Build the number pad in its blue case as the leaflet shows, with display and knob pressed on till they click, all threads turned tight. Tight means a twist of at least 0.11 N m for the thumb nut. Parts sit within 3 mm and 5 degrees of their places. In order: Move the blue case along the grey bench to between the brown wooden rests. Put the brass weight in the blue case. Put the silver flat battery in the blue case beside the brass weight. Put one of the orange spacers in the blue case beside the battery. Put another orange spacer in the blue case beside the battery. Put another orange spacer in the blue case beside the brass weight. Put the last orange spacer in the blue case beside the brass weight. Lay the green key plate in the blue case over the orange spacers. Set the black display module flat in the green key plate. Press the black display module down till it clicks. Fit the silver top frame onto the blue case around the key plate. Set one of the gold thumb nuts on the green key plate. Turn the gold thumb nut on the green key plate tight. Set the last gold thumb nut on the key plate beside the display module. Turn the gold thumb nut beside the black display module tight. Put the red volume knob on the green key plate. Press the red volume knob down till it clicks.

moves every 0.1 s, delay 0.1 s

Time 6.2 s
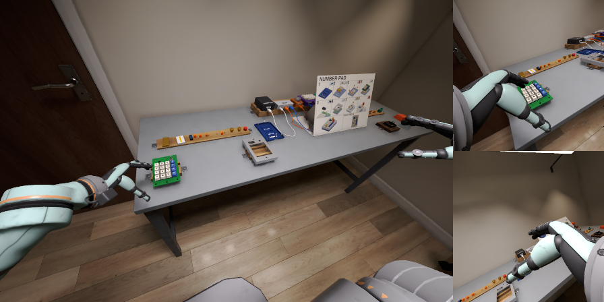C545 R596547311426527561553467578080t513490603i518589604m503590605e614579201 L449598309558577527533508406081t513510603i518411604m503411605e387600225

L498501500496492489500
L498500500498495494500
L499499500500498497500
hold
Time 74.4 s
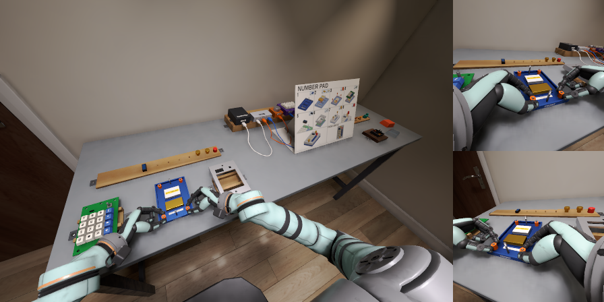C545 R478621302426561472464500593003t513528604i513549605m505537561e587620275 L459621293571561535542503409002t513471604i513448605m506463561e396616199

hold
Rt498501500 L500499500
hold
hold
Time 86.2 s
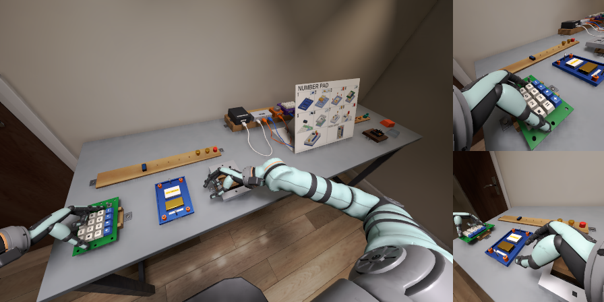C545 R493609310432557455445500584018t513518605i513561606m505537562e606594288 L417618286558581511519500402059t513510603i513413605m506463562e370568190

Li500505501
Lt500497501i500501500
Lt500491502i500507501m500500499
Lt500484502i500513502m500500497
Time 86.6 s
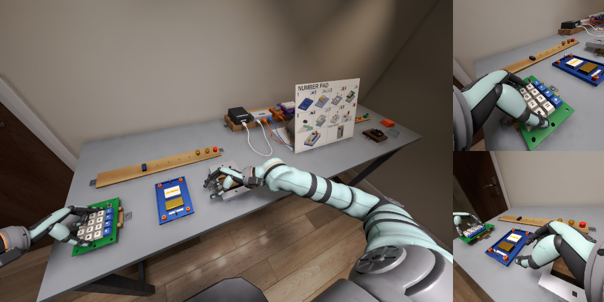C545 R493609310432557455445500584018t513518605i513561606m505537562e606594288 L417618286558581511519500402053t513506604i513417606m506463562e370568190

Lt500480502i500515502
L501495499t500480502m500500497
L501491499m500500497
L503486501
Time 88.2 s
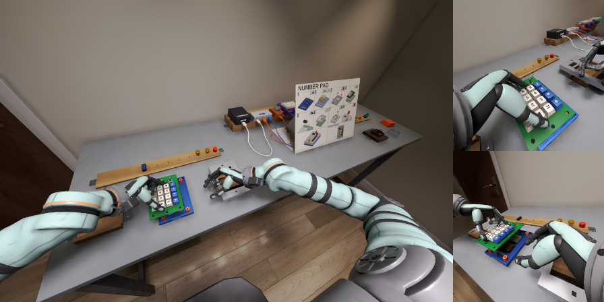C545 R493609310432557455445500584018t513518605i513561606m505537562e606594288 L461610307557581512522499402052t513506604i513420606m506463553e384591232

L507502502
L501502499
L500502499
hold
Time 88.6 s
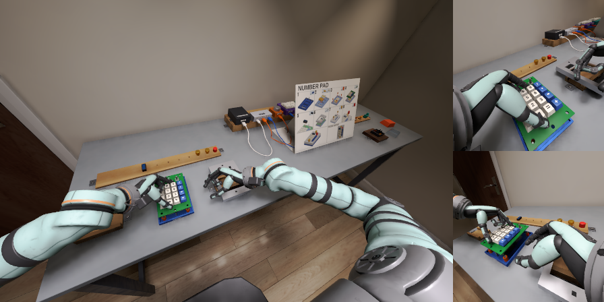C545 R493609310432557455445500584018t513518605i513561606m505537562e606594288 L463611308557581513522500402052t513506604i513420606m506463553e386592234

hold
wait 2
L499499498
hold
L499498499
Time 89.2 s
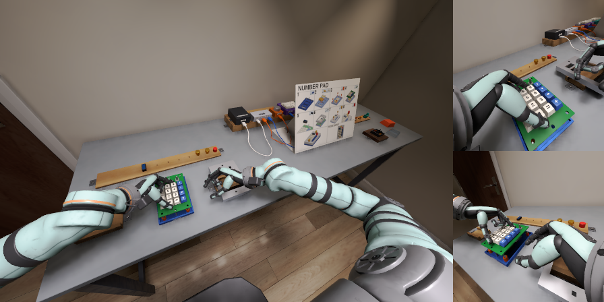C545 R493609310432557455445500584018t513518605i513561606m505537562e606594288 L463612308557581513522500402052t513506604i513420606m506463553e386593233

hold
hold
L499499499500500498500
L499500499501500497500
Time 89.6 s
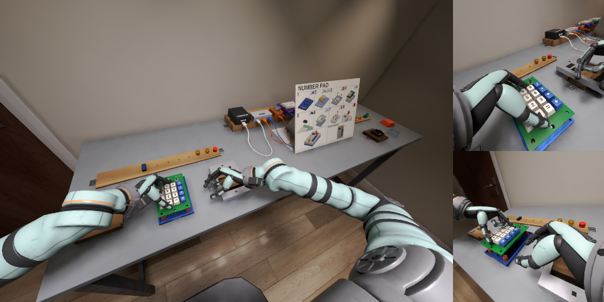C545 R493609310432557455445500584018t513518605i513561606m505537562e606594288 L463611308557581512522499402052t513506604i513420606m506463553e386593233

L498500500
L499499500501500499500
L499498500501500499500
L500498499
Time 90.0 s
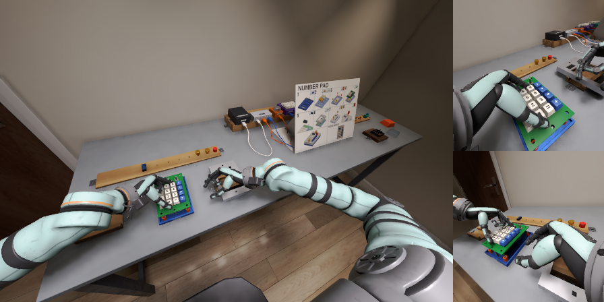C545 R493609310432557455445500584018t513518605i513561606m505537562e606594288 L462612308560579513522500402052t513506604i513420606m506463553e386594232

hold
hold
Lt502479502i500511501m500499499
hold
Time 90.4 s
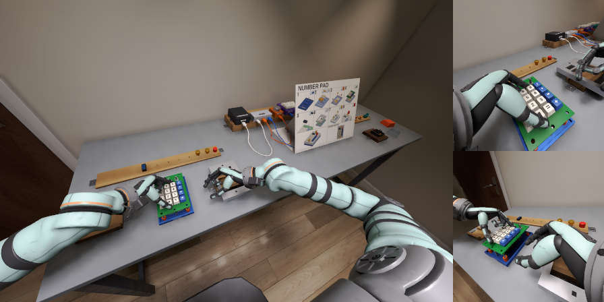C545 R493609310432557455445500584018t513518605i513561606m505537562e606594288 L462612308560579514522500402051t513506604i513420606m506463553e386594232

L500499499
L500501499
L500504499
L500507499
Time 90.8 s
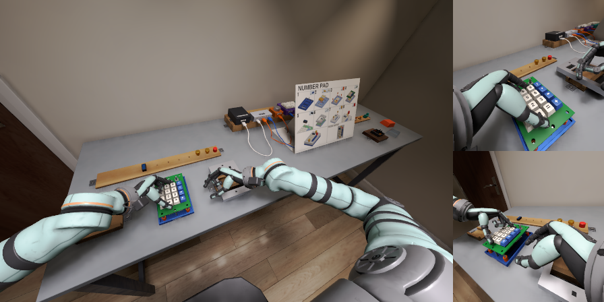C545 R493609310432557455445500584018t513518605i513561606m505537562e606594288 L462613308560579514522500402052t514506604i513420606m506462552e386595231

L500509499
L500507499
L500505499
L499503499
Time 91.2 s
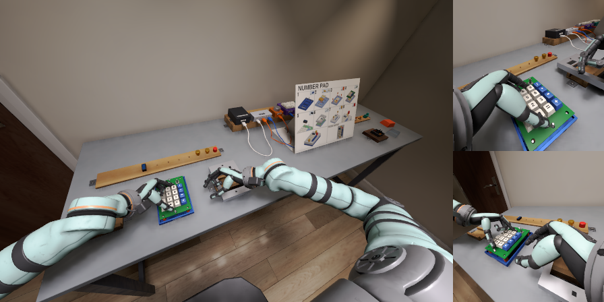C545 R493609310432557455445500584018t513518605i513561606m505537562e606594288 L462617309560579514522500402052t514505604i513420606m506462552e387597230

L500501499
hold
L500499499
hold
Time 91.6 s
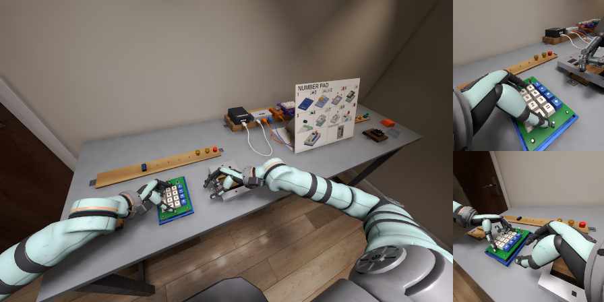C545 R493609310432557455445500584018t513518605i513561606m505537562e606594288 L462618309560579514522500402052t513506604i513420606m506462552e387597230

hold
hold
hold
hold
hold
hold
hold
hold
hold
hold
hold
hold
Lt500479502i500510501
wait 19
Lt501485502i500507501
L500498499t500496501i500502501
Lt500501500i500499500
L500497499t500501500i500498500
L499489499t500501500i500498499
L495481503500500502500t500501500i500497499
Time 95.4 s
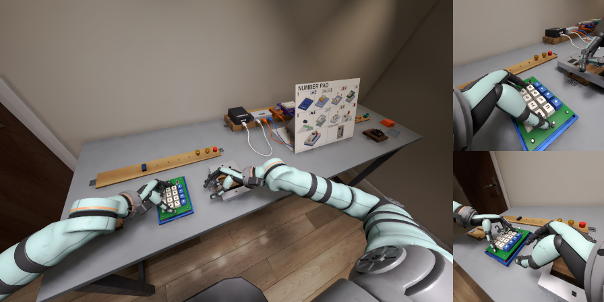C545 R493609310432557455445500584018t513518605i513561606m505537562e606594288 L462617309560579514522500402055t513508604i513418606m506462552e387597230

L483483515497498509500t500503499i500496499m500501502
L470489529495495516500i500494498m500501505
L463494536494493519500t500501500m500502506
L460497537493493521500i500496499m500501506
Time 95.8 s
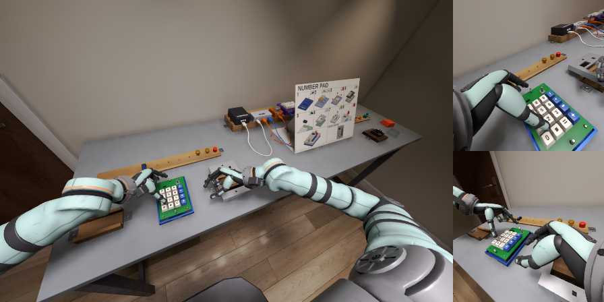C545 R493609310432557455445500584018t513518605i513561606m505537562e606594288 L452612318546588512527499404057t513510603i513416606m506463556e386585240

L459498537493493522500i500496499m500500505
L461499536493493521500
L467499530495494518500
L476500523496495514500i500499500m499500501
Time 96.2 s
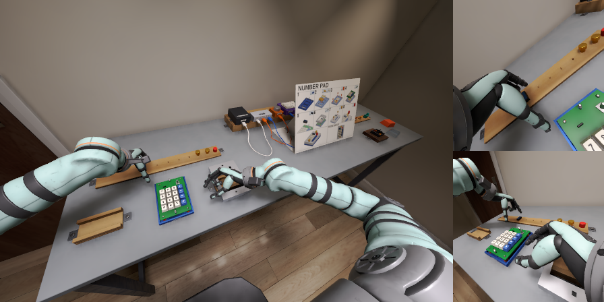C545 R493609310432557455445500584018t513518605i513561606m505537562e606594288 L436612332519598505536498407059t513510603i513413605m506464561e389577249

L486502513498497509500
L493503505m500500501
L497503501
L499502499
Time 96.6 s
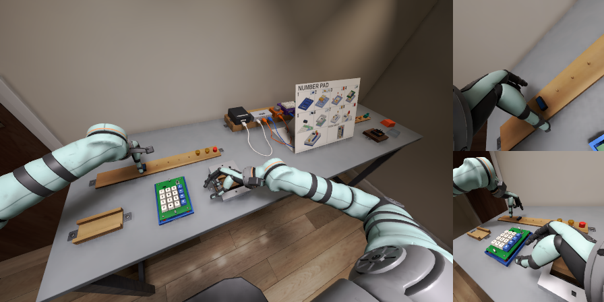C545 R493609310432557455445500584018t513518605i513561606m505537562e606594288 L428613339505600502540499408059t513510604i513413605m505464562e393575254

L500501499
L500500499
hold
hold
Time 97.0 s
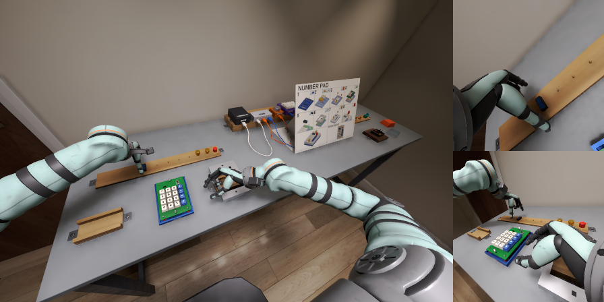C545 R493609310432557455445500584018t513518605i513561606m505537562e606594288 L428614339505600502540500408059t513510604i513413605m506464562e393575254

L500506499500500501500t500498501i500503501
L501513499t500493501i500508501
L501512499t500489501i500512501
L500509499t500489501i500511500
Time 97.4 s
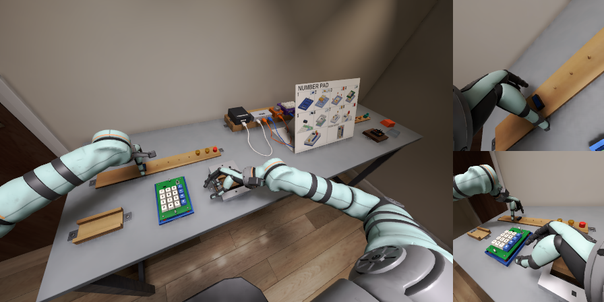C545 R493609310432557455445500584018t513518605i513561606m505537562e606594288 L428619339504600502540500408050t513505604i513421606m506464562e394577254

L500505499t500491500i500509499
L500502499t500494499i500508499
Lt500497498i500504500
L500500498t500493499i500503500
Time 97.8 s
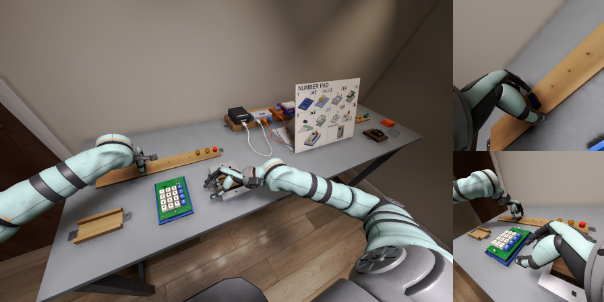C545 R493609310432557455445500584018t513518605i513561606m505537562e606594288 L428621339504600502540500408035t513495605i513431605m506464562e394578254

Lt500499500i500504500
Lt500494500i500510499m500500498
Lt500497500i500501500m499500500
Lt500495500i500503500
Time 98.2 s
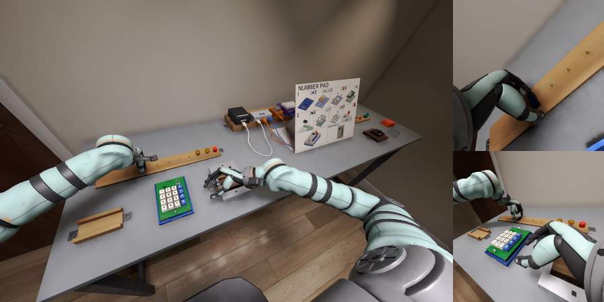C545 R493609310432557455445500584018t513518605i513561606m505537562e606594288 L428621339504600502540500408027t513490605i513438605m505463562e394579254

Lt500499500m500500501
Lt500494500i500504500
Lt500490500i500504500
L500498499t500493500i500504500
Lt500495500i500504500
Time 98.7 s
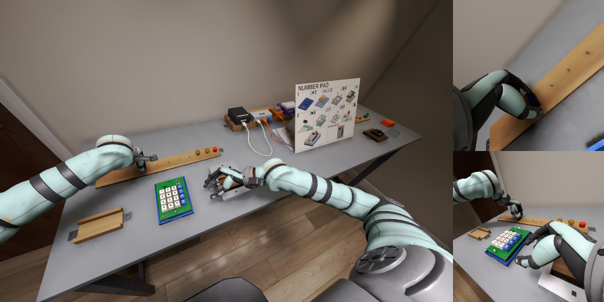C545 R493609310432557455445500584018t513518605i513561606m505537562e606594288 L428621339504600502540500408018t513482605i513440605m505464562e394579254

Lt500499500i500501500
Lt500495499i500505499m500500499
Lt501492498i501507498m500500497
L499498499
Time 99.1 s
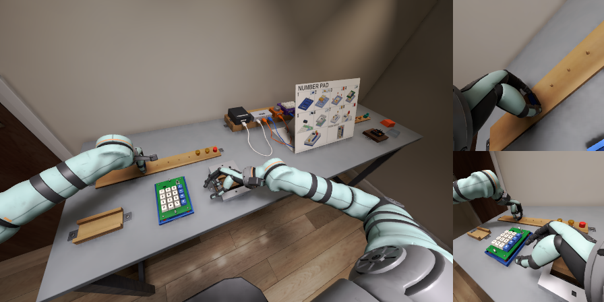C545 R493609310432557455445500584018t513518605i513561606m505537562e606594288 L428621339504600502540500408016t513481605i513441605m505464562e394579254

L499493499t500491498i501508498m500500497
L500488498m500500497
L502485497500503500500
L504483496500507500500m500500497
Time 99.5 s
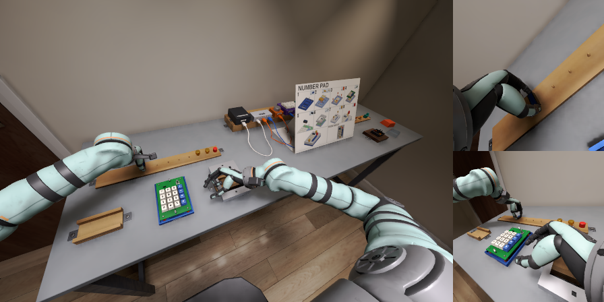C545 R493609310432557455445500584018t513518605i513561606m505537562e606594288 L428619339504600502540500408015t513480604i513442605m505463558e394577254

L509487491500516500500
L514493487500525500500
L516496486500529499500m500500498
L515497486500529499500
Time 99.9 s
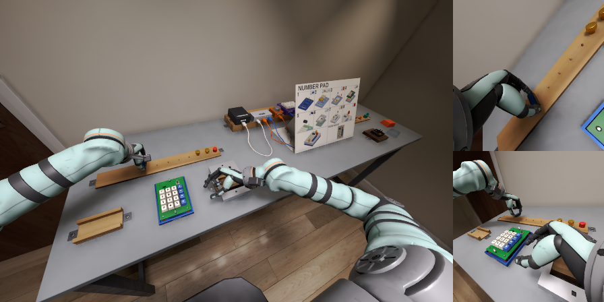C545 R493609310432557455445500584018t513518605i513561606m505537562e606594288 L432614336504600501517500402015t512480604i513442605m505463556e391576252

L516496486500529500500
L516496486499529500500t501492499m500499498
L516497486499529500500
L516497485500529499500
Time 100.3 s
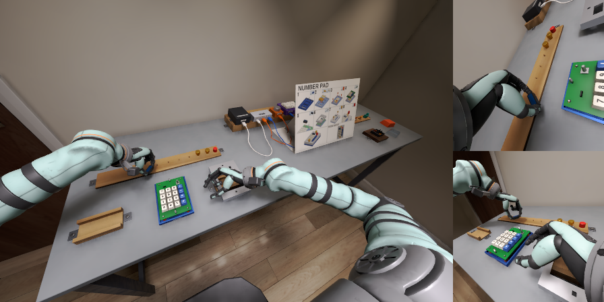C545 R493609310432557455445500584018t513518605i513561606m505537562e606594288 L440613330504600498468499405015t512480604i513442605m505463553e388576248

L516496485500529499500
L516496486500530500500
L516496486500529500500
L516497486499529500500
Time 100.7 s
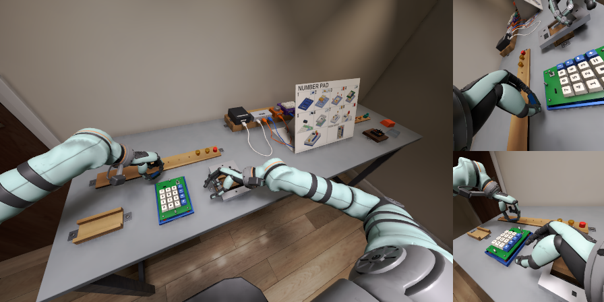C545 R493609310432557455445500584018t513518605i513561606m505537562e606594288 L447612324503600497434500425015t513480605i513442605m505462553e388576249

L515499487499527500500
L513501489500523499500
L507504493500514499500
L502506496500505500500
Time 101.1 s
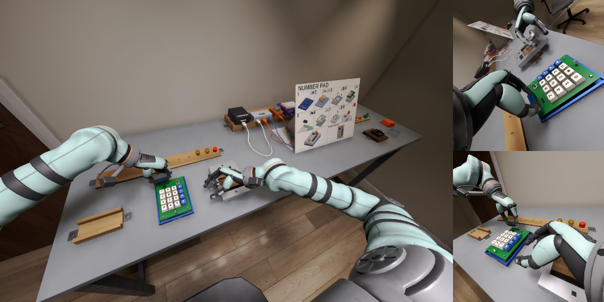C545 R493609310432557455445500584018t513518605i513561606m505537562e606594288 L454612319502600496409500459015t513480605i513442605m505462553e392578252

L500505498
L500503498500500500500
hold
hold
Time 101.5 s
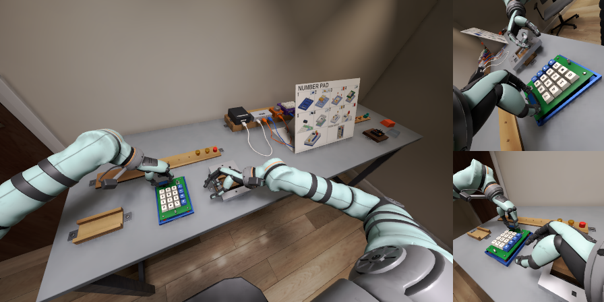C545 R493609310432557455445500584018t513518605i513561606m505537562e606594288 L454615318502600495408500461015t513480605i513442605m505462553e393579252

hold
L500501498503501501500
L500503497505502502500
L500503497504501501500
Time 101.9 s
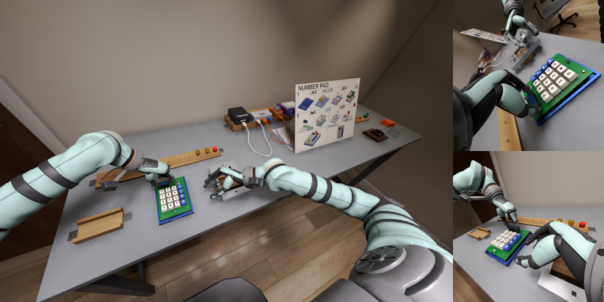C545 R493609310432557455445500584018t513518605i513561606m505537562e606594288 L454616318500600499407500462015t513480605i513442605m505462553e392580251

L500503498
L499503499
hold
L500500499
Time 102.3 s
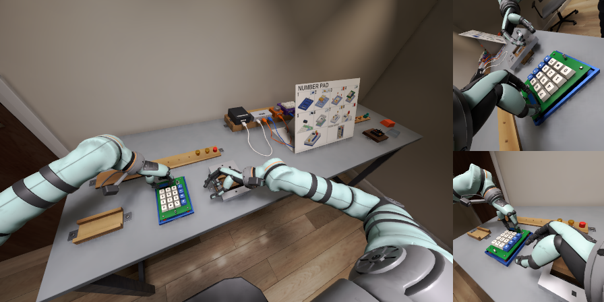C545 R493609310432557455445500584018t513518605i513561606m505537562e606594288 L454618318500600501407501462015t513480605i513442605m505462553e392581250

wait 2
Lt501494499i501506499
L500498499t500498500i500502500
Lt500501500i500499500
L500497499t500501500i500499500
L499492499t500502500i500498500
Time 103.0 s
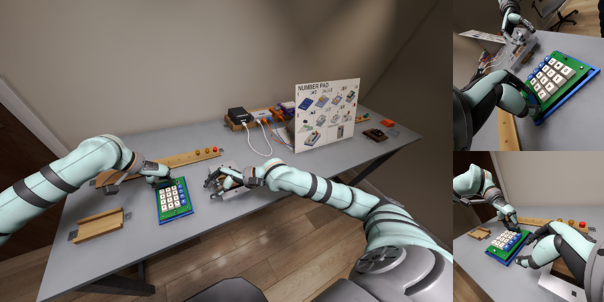C545 R493609310432557455445500584018t513518605i513561606m505537562e606594288 L454617318500600500407500462017t513481605i513441605m505462553e392581251

L497486498t500502500i500498500
L489489495t500504500i500496500
L483495492t500504500i500497500m500501503
L486501494499500501500m500500505
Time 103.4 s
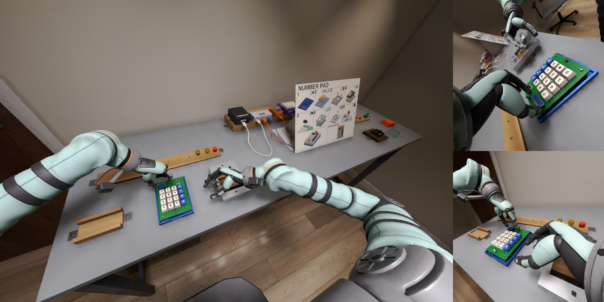C545 R493609310432557455445500584018t513518605i513561606m505537562e606594288 L452614317500600501407500462020t512483605i513438605m505462553e390579250

L492505497i500499500m500500505
L497508499m500500505
L498511499m500501504
L498514499
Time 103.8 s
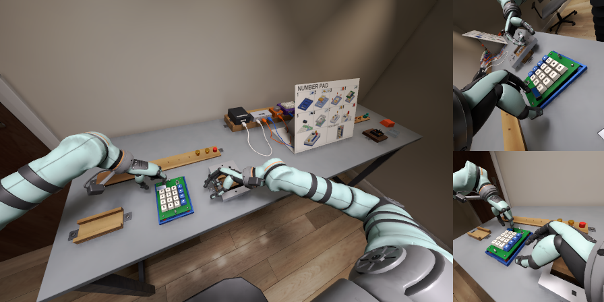C545 R493609310432557455445500584018t513518605i513561606m505537562e605594289 L448615317501600500407501462024t512486605i512436605m505463559e388580248

L498517499
L497517499499500502500
L497515499i501500502
L497509500
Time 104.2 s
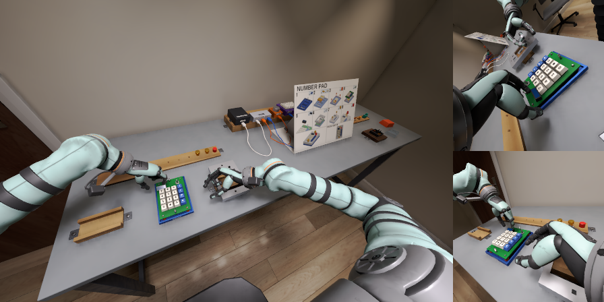C545 R492609311432557455445500584018t513518605i513561606m505537562e605594290 L448615317503600502407503462024t512486605i512436604m505464561e388581248

L497503500i501499503
L498497499
L499492498i500500501
L500490498
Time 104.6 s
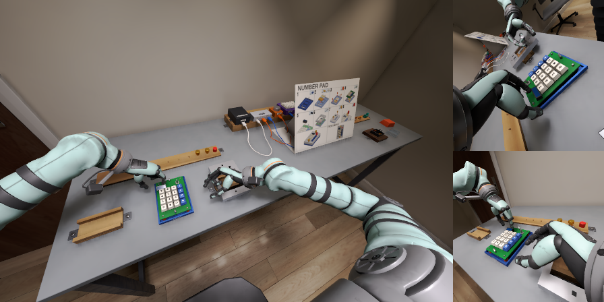C545 R493609310432557455445500584018t513518605i513561606m505537562e606594288 L448614316501600500407501462024t512486605i513435606m505464561e388578247

L501491498i500501499m500500501
L501494498
L500496499
Lm500500501
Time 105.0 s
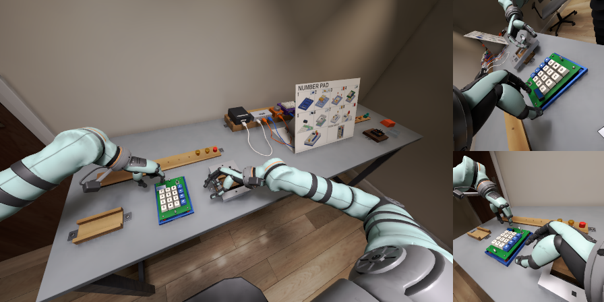C545 R493608310432557455445500584018t513518605i513561606m505537562e606594288 L448611316500600500407500462024t512486605i513436606m505464561e388577248

hold
hold
hold
L500504499
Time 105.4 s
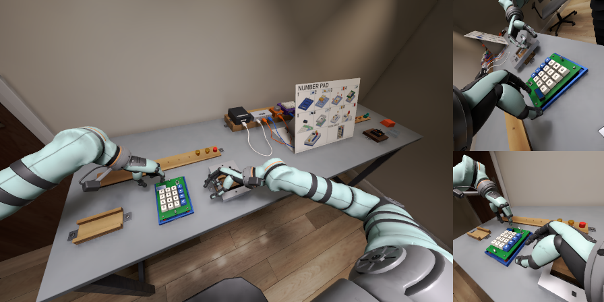C545 R493608310432557455445500584018t513518605i513561606m505537562e606594288 L448611316500600500407500462024t512486605i513436606m505464562e388577248

L500510499
L500511499
L500510499
L500508499
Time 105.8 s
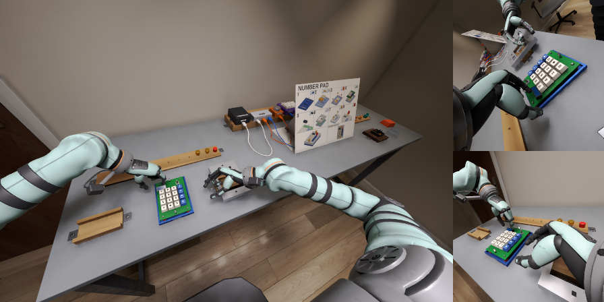C545 R493608310432557455445500584018t513518605i513561606m505537562e606594288 L448615316500600500407500462024t512486605i513436606m505464562e389579248

L500509499i500499500
L500509498
L500508498
hold
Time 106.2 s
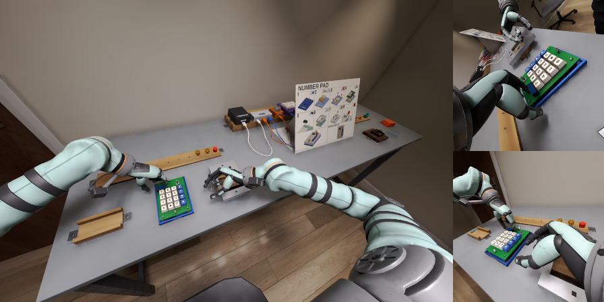C545 R493608310432557455445500584018t513518605i513561606m505537562e606594288 L448618317500600500407500462024t512486605i512436605m505464562e389581247

L500504498
L500498498
L500491498
L500484498i502500501
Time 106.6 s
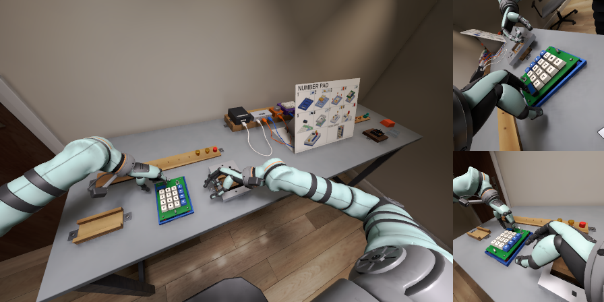C545 R493609310432557455445500584018t513518605i513561606m505537562e606594288 L448618316500600500407500462024t512486605i512435605m505464562e389581247

L501481498
L501485498
L500491498
L499495499i499500499
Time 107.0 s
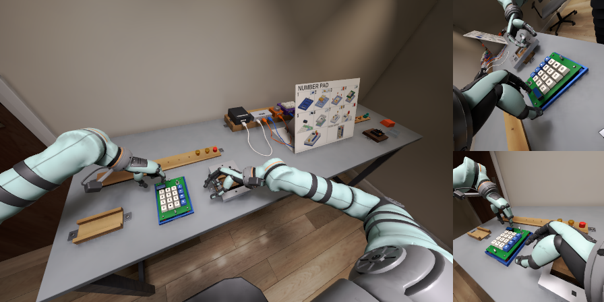C545 R493608310432557455445500584018t513518605i513561606m505537562e606594288 L448612316500600500407500462024t512486605i514435606m505464562e388577248

L499496500
hold
hold
hold
L504499496506500502500t500502499i500498500
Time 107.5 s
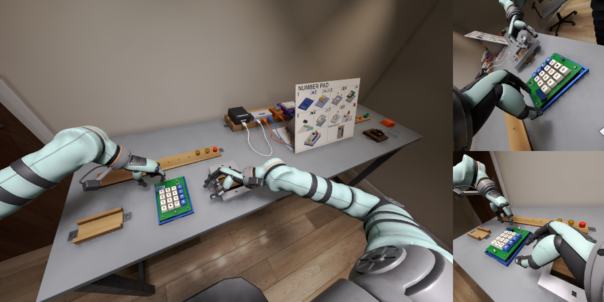C545 R493608310432557455445500584018t513518605i513561606m505537562e606594288 L448611316500600500407500462024t512486605i513435605m505464562e388576248

L508500494512500505500
L510501492517499507500t500502500
L511502491519499507500
L508506494514499505500
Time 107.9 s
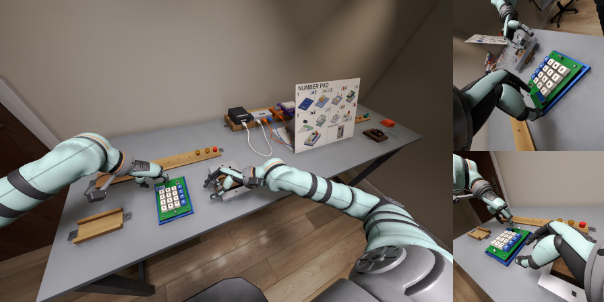C545 R493608310432557455445500584018t513518605i513561606m505537562e606594288 L451611315491598520408500461027t512488604i513433605m505464562e386580244

L503511499508500503500
L500510501
L499507501
L500504500e504507499
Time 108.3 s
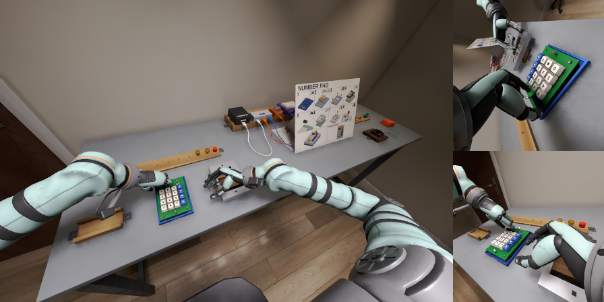C545 R493609310432557455445500584018t513518605i513561606m505537562e606594288 L452615315488595530408500461027t512488605i513433605m505464562e386584242

L500501500
hold
hold
L500499499
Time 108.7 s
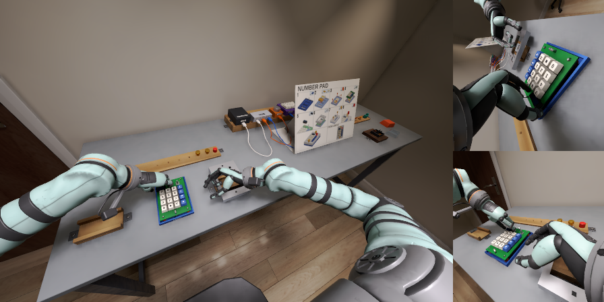C545 R493609310432557455445500584018t513518605i513561606m505537562e606594288 L452617316488595530408500461027t512488605i513433605m505464562e387586242

hold
hold
L500499498
L500500498500499500500
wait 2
